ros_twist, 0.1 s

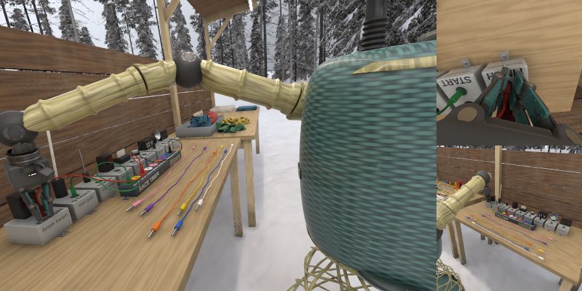R 889 217 87, 13 -6 -99, 40 92 -1, 14. Base. Camera 251 591 368, 28 -92 -26, -96 -26 -9

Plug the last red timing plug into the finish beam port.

twist: {linear: {x: 0.005, y: 0.004, z: 0.002}, angular: {x: 0.00, y: 0.00, z: 0.00}}
gripper: {position: 0.025}
cmd_vel: {linear: {x: 0.000, y: 0.000}, angular: {z: 0.00}}
